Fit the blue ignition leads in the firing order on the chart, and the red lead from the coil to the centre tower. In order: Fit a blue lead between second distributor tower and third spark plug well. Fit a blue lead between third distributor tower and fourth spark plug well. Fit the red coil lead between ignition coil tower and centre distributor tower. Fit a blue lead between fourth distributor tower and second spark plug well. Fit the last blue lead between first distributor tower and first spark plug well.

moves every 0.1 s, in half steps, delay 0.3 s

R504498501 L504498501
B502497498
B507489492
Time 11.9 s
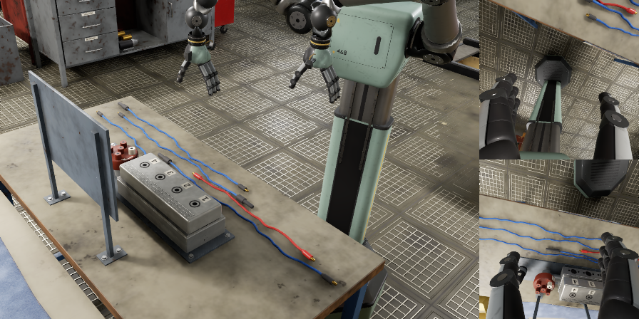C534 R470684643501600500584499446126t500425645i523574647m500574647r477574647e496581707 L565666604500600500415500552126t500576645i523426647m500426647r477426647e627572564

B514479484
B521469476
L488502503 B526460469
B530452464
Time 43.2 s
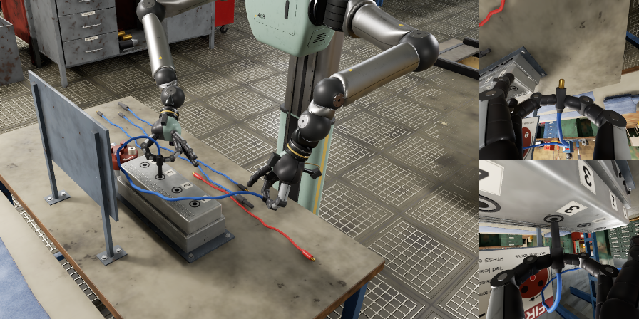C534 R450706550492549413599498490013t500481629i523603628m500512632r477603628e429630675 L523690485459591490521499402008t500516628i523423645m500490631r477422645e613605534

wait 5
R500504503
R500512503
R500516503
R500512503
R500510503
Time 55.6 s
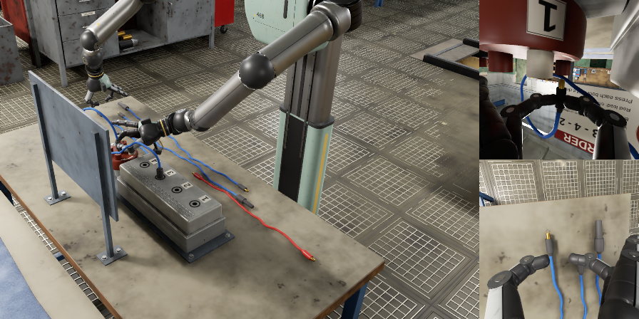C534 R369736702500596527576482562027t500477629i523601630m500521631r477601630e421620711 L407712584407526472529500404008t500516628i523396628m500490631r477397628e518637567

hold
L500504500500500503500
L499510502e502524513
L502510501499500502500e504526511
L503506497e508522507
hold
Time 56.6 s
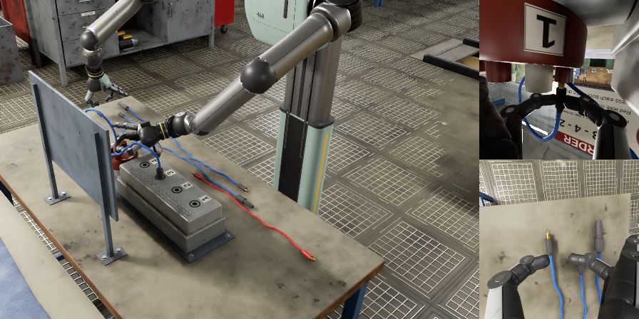C534 R369736702500596527576483562027t500477629i523601630m500521631r477601630e421620711 L407714584407525472529500404008t500516628i523396628m500490631r477397628e520641569

L502502501503500497500e507508498
L503508503e511520502
L504514501e509524508
L504518501e509522511
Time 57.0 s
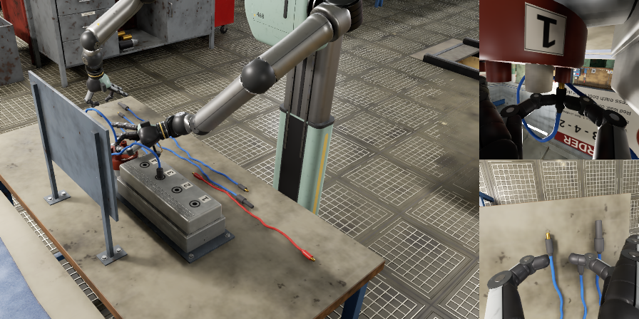C534 R369736702500596527576482562027t500477629i523601630m500521631r477601630e421620711 L406715584408526472529501404008t500516628i523396628m500490631r477397628e520642568

L504518501e509524511
L504520501e509526511
L504522501e508524512
L506522502e505518512
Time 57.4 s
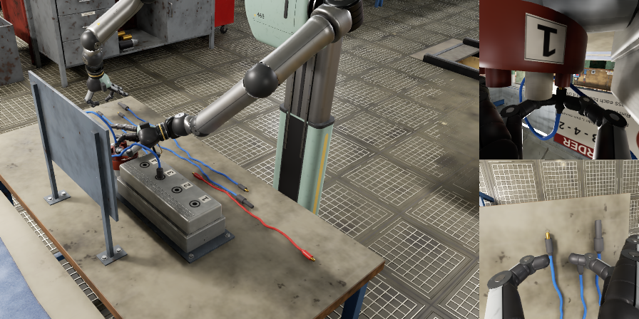C534 R369735702500596527576483562027t500477629i523601630m500521631r477601630e421620711 L406716584408526472529501404008t500516627i523396628m500490631r477397628e522646569

L504514501e503508508
Li500501501e502510507
Li500502502
hold
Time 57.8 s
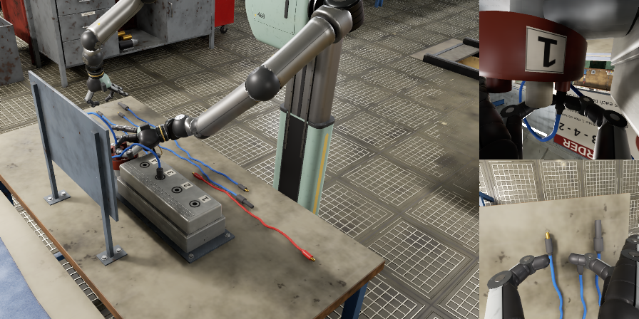C534 R369735702500596527576483562027t500477629i523601630m500521631r477601630e421620711 L406717584408526472529501404008t500516627i523396627m500490630r477397628e523648570

Li500503503
L504508501i500503504
L504502501i500504504
L503498500
L501496498i500500499
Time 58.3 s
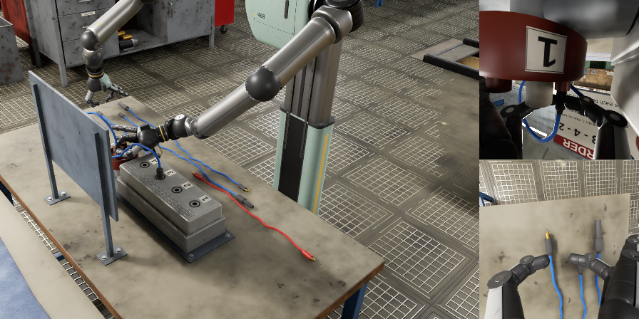C534 R369735702500596527576483562027t500477629i523601630m500521631r477601630e421620711 L406717584408526472529501404008t500516627i523396628m500490630r477397628e523648569

L501494498i500498497
Li500497497
Li500497497
L501496498500500500500i500498498
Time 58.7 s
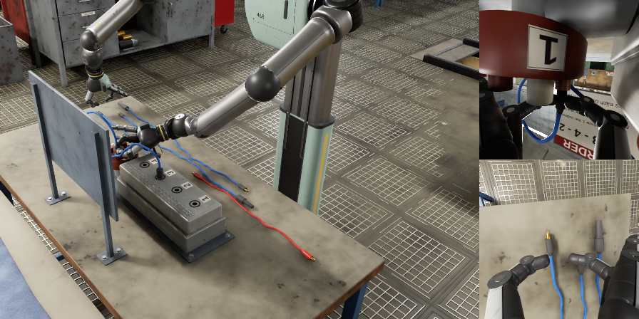C534 R369736702500596527576482562027t500477629i523601630m500521631r477601630e421620711 L406717584408527473529501404008t500517628i523395626m500490631r477397628e523647568

Li500500499
hold
hold
hold
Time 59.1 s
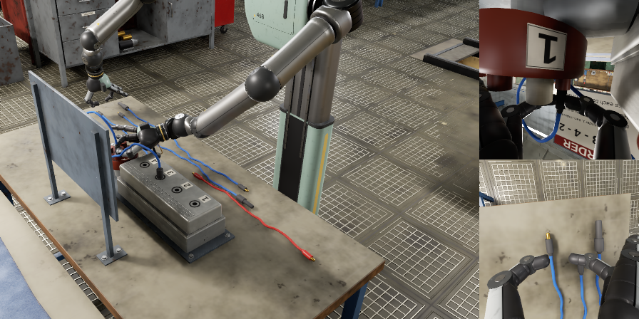C534 R369736702500596527576482562027t500477629i523601630m500521631r477601630e421620711 L406717584408527473529501404008t500516627i523392624m500490631r477397628e523647568

L503498500t500499502i500501502m500496500r500501501
L503500500t500503502i500501502m500491500
Lt500505502i500502502m500489499
L504500501t500506501i500502502m500491499
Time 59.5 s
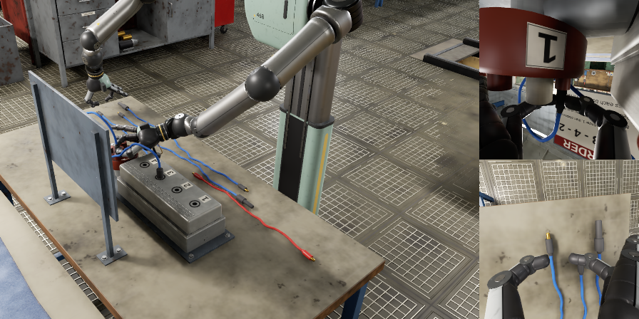C534 R369736702500596527576482562027t500477629i523601630m500521631r477601630e421620711 L406717584408527472529501404009t500516628i523396627m500489631r477397628e523647568

L516494503t500505501i500500499m500497500e508504494
L529488504t500503501i500501500m500501501e519506485
L542478510t500499500e521498476
L552468513i500499499e516484469
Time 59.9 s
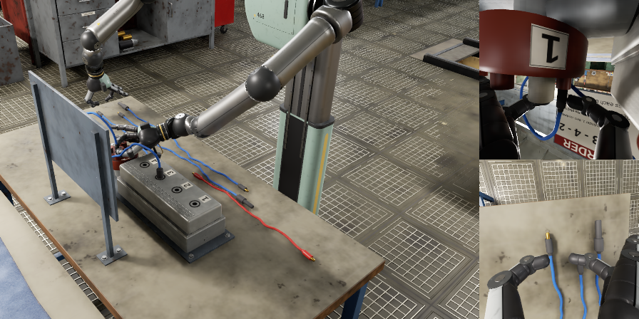C534 R369736702500596527576482562027t500477629i523601630m500521631r477601630e421620711 L407717585408527473529501404024t500521629i523397629m500479630r477398629e524647567

L561452516498502499500i500498498m500501500e518470458
L566446515500504494500e538474448
L567458505502512486500e557470435
L566476497501520477500i500497498
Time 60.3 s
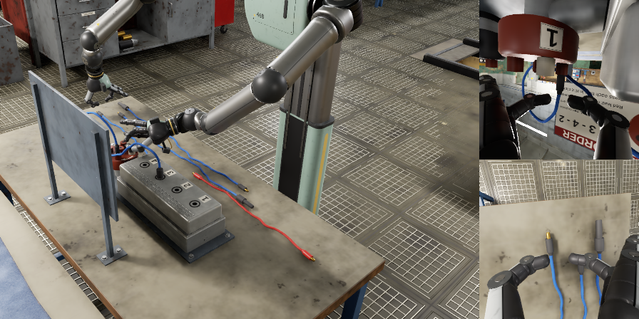C534 R369736702500596527576482562027t500477629i523601630m500521631r477601630e421620711 L418710587408528473528500404022t500521629i523401632m500481631r477398629e529643559

L562488490501524472500
L556498488502526470500i500496496
L555504489502526470500
L555506489502526470500
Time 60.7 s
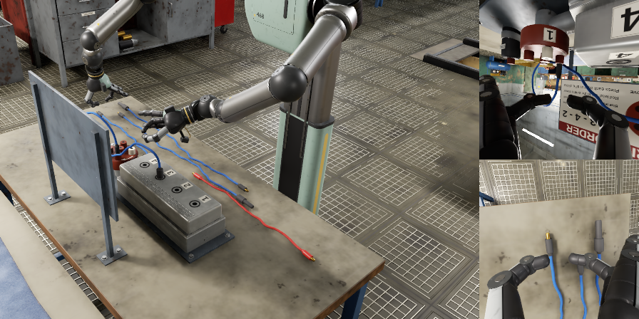C534 R369736702500596527576482562027t500477629i523601630m500521631r477601630e421620711 L431705587411542484516497401021t500520629i523400632m500481631r477398629e542635545

L553506488501526469500
L553506485501524469500e518444479
L553510485499524467500
L553512482498524466500
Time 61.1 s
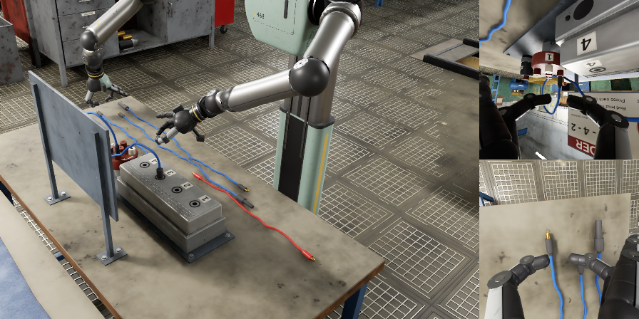C534 R369736702500596527576482562027t500477629i523601630m500521631r477601630e421620711 L443706585421561501496497400021t500520629i523398629m500481631r477398629e552625537

L551512484498524466500
L550514482496524468500
L548518481494524468500
L547518480494524468500
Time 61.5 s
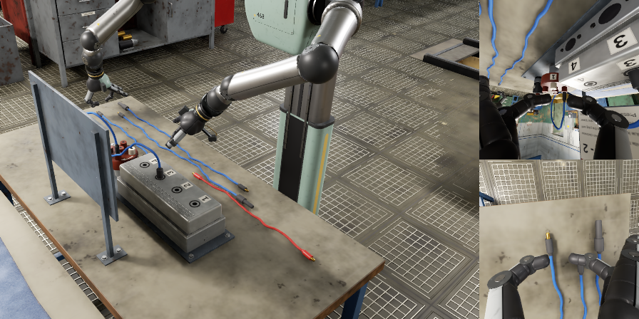C534 R369736702500596527576482562027t500477629i523601630m500521631r477601630e421620711 L454708582438577512478498402021t500520629i523398629m500481631r477398629e554615534

L544518477492524469500
L542520479489524470500
L542522479487524470500e455474519
L541522480488524471500e453476520
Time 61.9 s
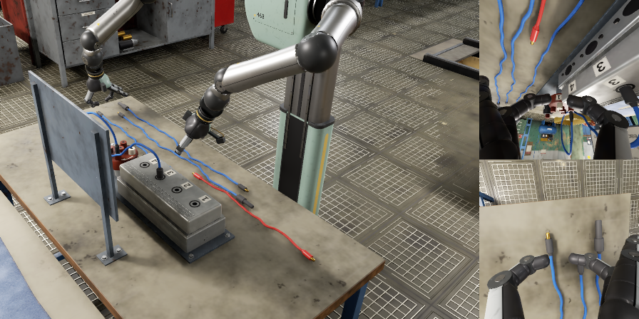C534 R369736702500596527576482562027t500477629i523601630m500521631r477601630e421620711 L464713578460590517461500408021t500520629i523398629m500481631r477398629e551608535

L540524479487524473500
L541524477484524473500
L541526477484524473500
L535526478485524474500
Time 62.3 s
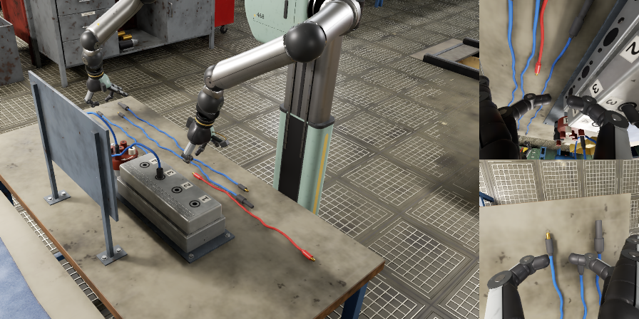C534 R369736702500596527576482562027t500477629i523601630m500521631r477601630e421620711 L473718573483598514445502417021t500520629i523398629m500481631r477398629e542603539

Re499504489 L535526478485522474500e454518532
L535526478484522476500e457524528
L533524481486520477500e458522533
L527520484487518481500e465524528
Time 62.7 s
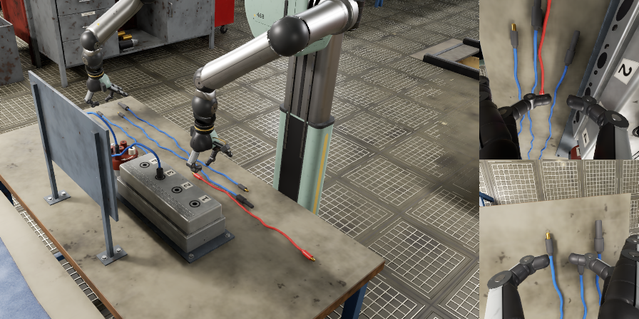C534 R369736702500596527576482562027t500477629i523601630m500521631r477601630e421620711 L481724568504600503432505427021t500520629i523398629m500481631r477398629e533604545

L523516488491514486500e477522520
L519512490492510488500e486522517
L511504494495506493500
hold
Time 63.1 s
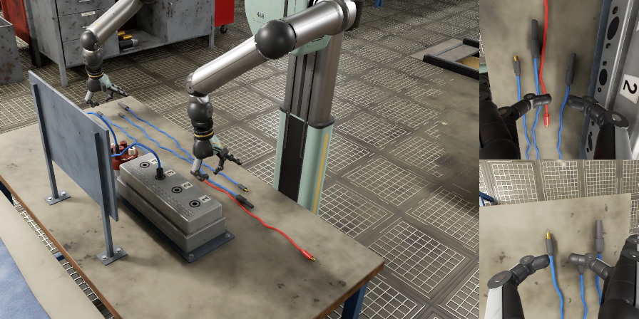C534 R369736702500596527576482562027t500477629i523601630m500521631r477601630e421620711 L487729564518598493423510436021t500520629i523398629m500481631r477398629e527609550

hold
hold
hold
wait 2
L502500501
